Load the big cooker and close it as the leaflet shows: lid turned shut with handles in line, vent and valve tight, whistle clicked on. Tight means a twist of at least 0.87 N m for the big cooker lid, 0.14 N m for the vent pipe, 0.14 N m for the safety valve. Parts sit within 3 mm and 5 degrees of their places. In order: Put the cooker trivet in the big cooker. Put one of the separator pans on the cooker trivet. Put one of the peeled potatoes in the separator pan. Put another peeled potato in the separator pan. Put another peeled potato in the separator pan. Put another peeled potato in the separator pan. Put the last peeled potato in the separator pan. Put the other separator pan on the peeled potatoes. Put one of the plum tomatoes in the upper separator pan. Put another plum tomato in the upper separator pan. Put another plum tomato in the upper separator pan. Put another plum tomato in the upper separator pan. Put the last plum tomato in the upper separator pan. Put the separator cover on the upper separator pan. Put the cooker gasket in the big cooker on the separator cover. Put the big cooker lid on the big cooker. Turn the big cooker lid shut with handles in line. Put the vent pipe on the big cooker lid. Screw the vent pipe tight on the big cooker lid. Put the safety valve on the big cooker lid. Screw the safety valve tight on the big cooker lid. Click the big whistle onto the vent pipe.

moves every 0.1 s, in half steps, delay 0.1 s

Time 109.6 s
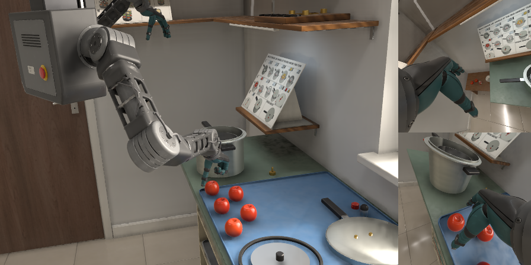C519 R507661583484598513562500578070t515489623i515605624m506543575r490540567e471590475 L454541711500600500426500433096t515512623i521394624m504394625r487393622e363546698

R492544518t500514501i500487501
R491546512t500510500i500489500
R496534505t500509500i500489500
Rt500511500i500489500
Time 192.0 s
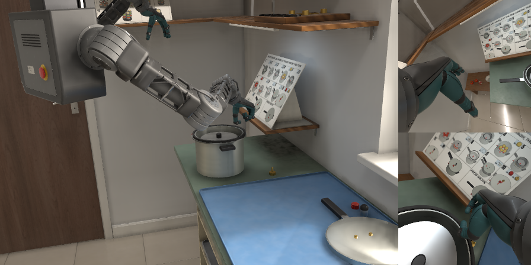C519 R544630651503599511584492554011t518528607i518566608m506544574r490540566e500587545 L453541711500600500426500433096t515512623i521394624m504394625r487393622e363547698

R542510400513528502500e504508410
R542516400513528502500
R544516404513526502500
R544518404510526501500
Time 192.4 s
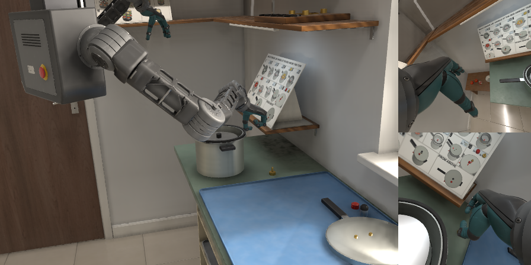C519 R555633628504598521594489533011t518528607i518566608m506544574r490540566e501589521 L454541712500600500426500433096t515512623i521394624m504394625r487393622e363547698

R542518403510528501500
R542518403513528502500
R542520403513528502500e490490430
R544520404512528500500
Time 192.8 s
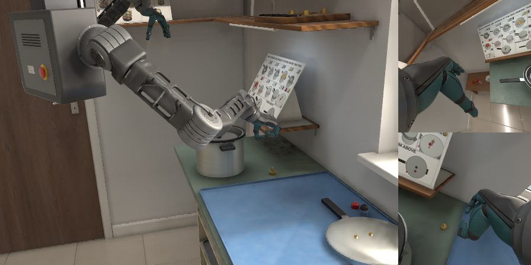C519 R564637607508596528599488512011t518528607i518566608m506544574r490540566e498588506 L453541711500600500426500433096t515512623i521394624m504394625r487393622e363547698

R544518404512526500500
R542518403513526502500
R543518402513528502500
R544518404512528500500e488484454
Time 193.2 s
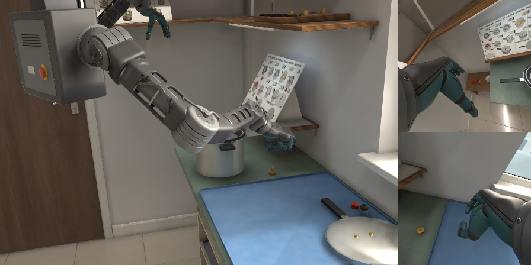C519 R574641586513593535599489490011t518528607i518566608m506544574r490540566e495586494 L453541711500600500426500433096t515512623i521394624m504394625r487393622e363547698

R543518405512528500500
R542518403512528500500
R542520403513528502500
R543520405513526502500
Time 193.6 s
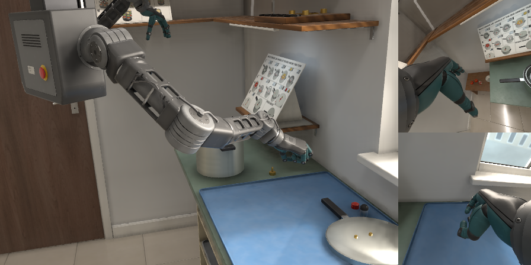C519 R583645565520589540595492469011t518528607i518566608m506544574r490540566e492583485 L453541711500600500426500433096t515512623i521394624m504394625r487393622e363547698

R543518405512526500500e492488477
R543518405510528501500
R544518404510528501500
R543520405512528500500
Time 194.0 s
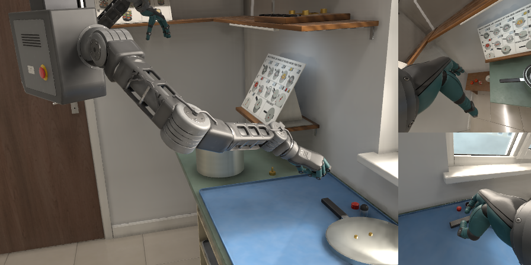C519 R593649544527586543587497451011t518528607i518566608m506544574r490540566e490581481 L454541712500600500426500433096t515512623i521394624m504394625r487393622e363547698

R538518409512526500500
R530514428510520501500e500496496
R523508448507516501500
R514504472
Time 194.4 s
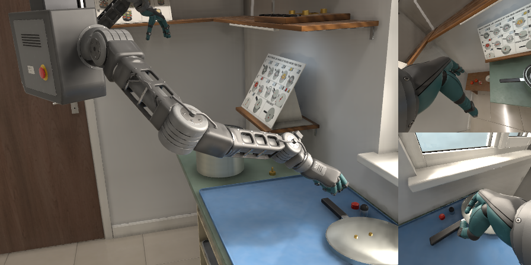C519 R600652528534583545578502438011t518528607i518566608m506544574r490540566e489581480 L454541711500600500426500433096t515512623i521394624m504394625r487393622e363547698

hold
hold
hold
B503498495
B514492483
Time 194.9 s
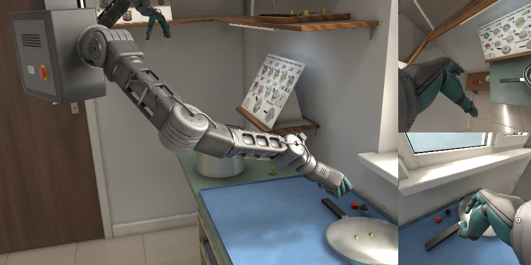C519 R600652527534583544577502437011t518528607i518566608m506544574r490540566e489581480 L454541711499600500426500433096t515512623i521394624m504394625r487393622e364547698

B528484467
B539478455
B543477451
B539480455
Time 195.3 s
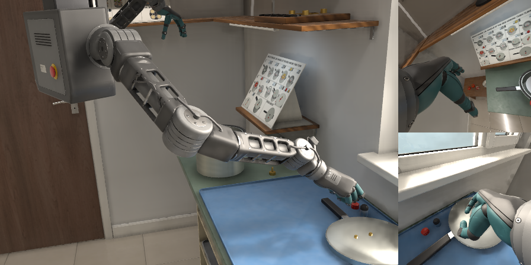C519 R609652509539583540570502429011t518528607i518566608m506544574r490540566e495581473 L483541707500600500419500441096t515512623i521394624m504394625r487393622e396547704

B528487467
B513495485
hold
hold
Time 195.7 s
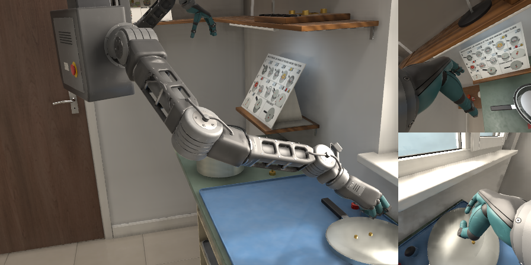C519 R616651495542583537564502424011t518528607i518566608m506544574r490540566e497581469 L506541703499600500415500447096t515512623i521394624m504394625r487393622e414547706

hold
hold
hold
hold
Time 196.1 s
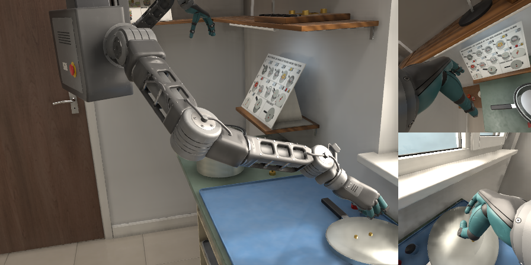C519 R614652495542583537565502424011t518528607i518566608m506544574r490540566e497581469 L504541703500600500415500447096t515512623i521394624m504394625r487393622e412547706

hold
R503526501
R504552502
R502560503
R503550501
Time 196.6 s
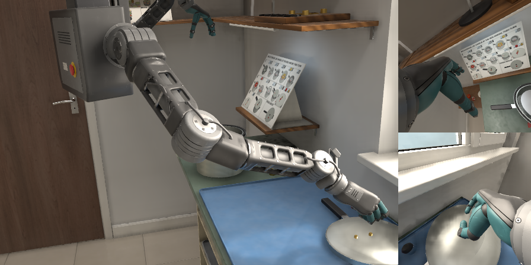C519 R615659496541583538565502424011t518528607i518566608m506544574r490540566e498586475 L504541703499600500415500447096t515512623i521394624m504394625r487393622e412547706

R502528499
R500510500
hold
hold
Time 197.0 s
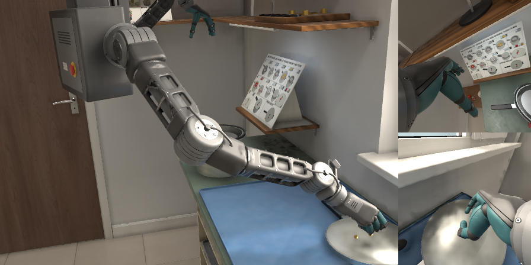C519 R615664496542583537565502424011t518528607i518566608m506544574r490540566e498588477 L504541703500600500415500447096t515512623i521394624m504394625r487393622e412547706

R502518503500508500500
R506536506500516500500
R503542510500514500500
R502534503
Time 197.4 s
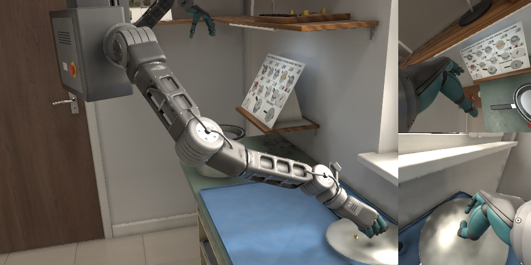C519 R616669497544583535559502419011t518528607i518566608m506544574r490540566e499592484 L504541703499600500415500447096t515512623i521394624m504394625r487393622e412547706

R500520500
R500508500500502500500
R500502500
hold
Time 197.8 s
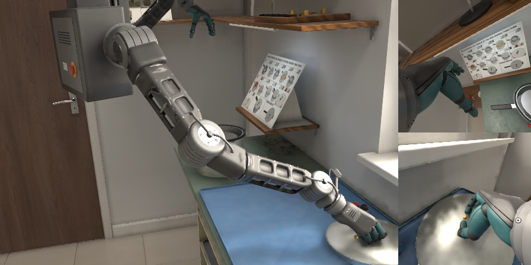C519 R616673497545583534558502418011t518528607i518566608m506544574r490540566e500594487 L504541703500600500415500447096t515512623i521394624m504394625r487393622e412547706

R500500500
R500506500
R497512499
R498510501
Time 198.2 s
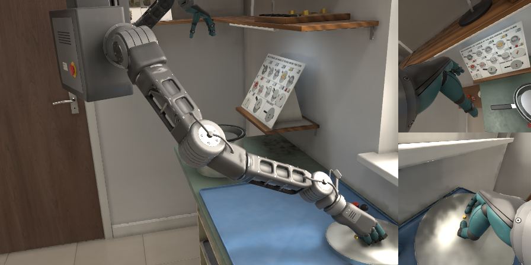C519 R616673497545583533558501418011t518528607i518566608m506544574r490540565e500594487 L504541703500600500415500447096t515512623i521394624m504394625r487393622e412547706

Rr500500501
hold
Ri499500500
Rt500505500i500495500
hold
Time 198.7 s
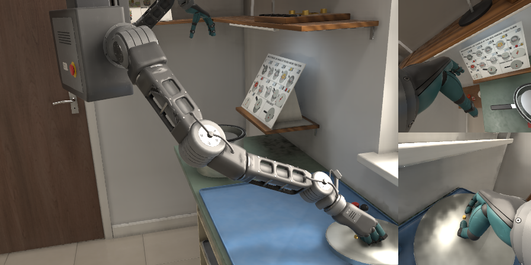C519 R617674496545583532557501418010t518529607i518565608m506544574r490539565e500594487 L504541703500600500415500447096t515512623i521394624m504394625r487393622e412547706

hold
Rt500502500i501495500
Ri501495500
Rt499502500i500495500
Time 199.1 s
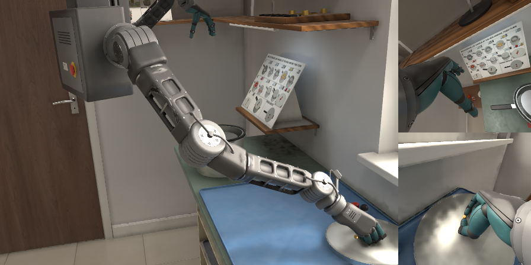C519 R617674497545583532557501418003t518533607i519559608m506544574r490540566e500594487 L504541703500600500415500447096t515512623i521394624m504394625r487393622e412547706

Rt500503500i499500500
Rt500503500
Rt500503500i500501500
Rt500503500
Rt500503500
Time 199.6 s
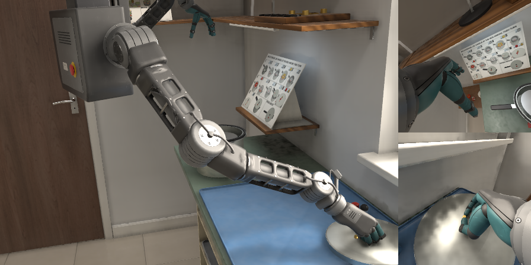C519 R617674496545583533557501418000t518537606i518558608m506544574r490540565e500594487 L504541703500600500415500447096t515512623i521394624m504394625r487393622e412547706

Rt500498499i500499500
Rt500506495i501491495m500500498r500501499
Rt501515490i503484490m500500497r500500497
Rt503520486i505480486m500500497r500500497
Rm500500497r500500497
Rt503521486m500500497r500500497
Rm500500497r500500497
Rm500500497r500500497
Ri505480485m500500497r500501497
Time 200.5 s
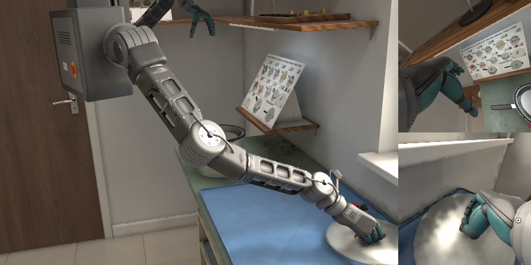C519 R617674496545583533558501418000t518538606i518557608m506544568r490540561e500594487 L504541703500600500415500447096t515512623i521394624m504394625r487393622e412547706

R497504502
R497500502m500500497r500501498
hold
R497498502
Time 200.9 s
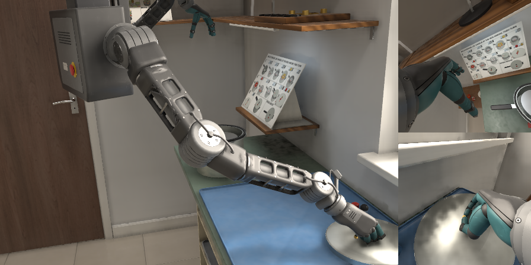C519 R616673497545583533558502418000t518538606i518557608m507544564r490541557e500594487 L504541703500600500415500447096t515512623i521394624m504394625r487393622e412547706

Ri505479485m500501498r500501499
R498496501
R500494500
hold
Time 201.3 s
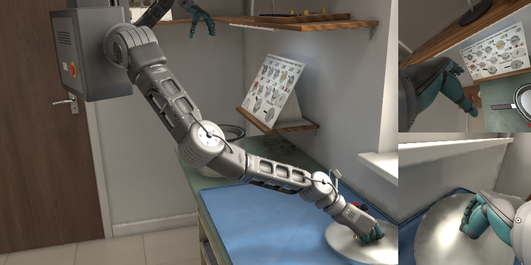C519 R616673497545583533558502418000t518538606i518557608m507545562r490542556e499594486 L504541703500600500415500447096t515512623i521394624m504394625r487393622e412547706

R502492499
R503490501e501492490
R502486499
R503484498
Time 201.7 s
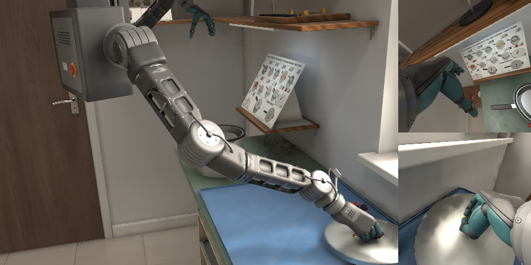C519 R616672497545583533557502418000t518538607i518557609m507545562r490542556e499593486 L504541703499600500415500447096t515512623i521394624m504394625r487393622e412547706

R502482499
R500478500
R502482499
hold
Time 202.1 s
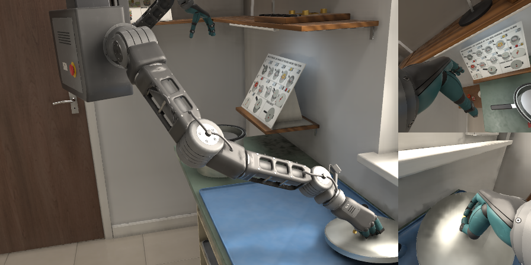C519 R616669497545583533557502418000t517538607i518557609m507545562r490542556e499592483 L504541703500600500415500447096t515512623i521394624m504394625r487393622e412547706

hold
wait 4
R503496498
hold
hold
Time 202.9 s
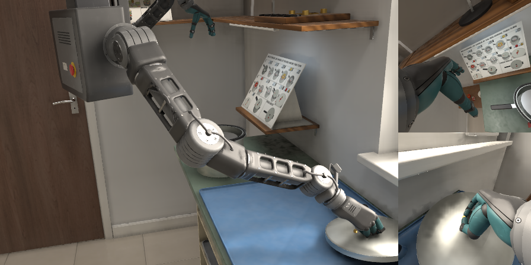C519 R616669497545583533557502418000t517538607i518557609m507545562r490542556e499592483 L504541703499600500415500447096t515512623i521394624m504394625r487393622e412547706

hold
R497480499
R493462499502500499500
R480450493503500498500
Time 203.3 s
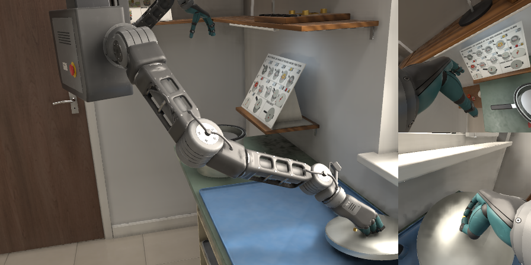C519 R616666497545583533557501418000t517538607i518556609m507545562r490542556e499591482 L504541703499600500415500447096t515512623i521394624m504394625r487393622e412547706

R465446490506500499500
R447442496508496498500
R438438508510494497500e451458429
R438444533508488498500e458458441
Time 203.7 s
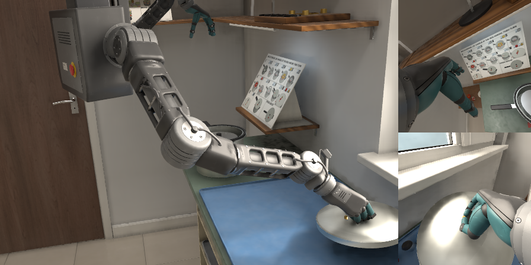C519 R605653496546580538559504419000t517538607i518556609m507545562r490542556e488584466 L504541703500600500415500447096t515512623i521394624m504394625r487393622e412547706

R444452559506482499500e470466459
R449458577504478500500e482474471
R452460585502474499500e488478479
R451462588500474500500e496480484
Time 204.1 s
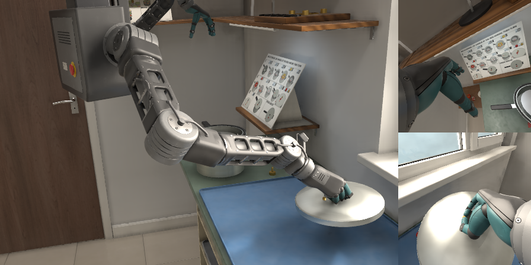C519 R593644511541579546571505429000t517538607i518556608m507545562r490542556e483578460 L504541703500600500415500447096t515512623i521394624m504394625r487393622e412547706

R452462589501474502500e502480487
R452462589503474501500e506482490
R453460588502474499500e509482492
R451462588500474500500t504522483r500501499e514484497
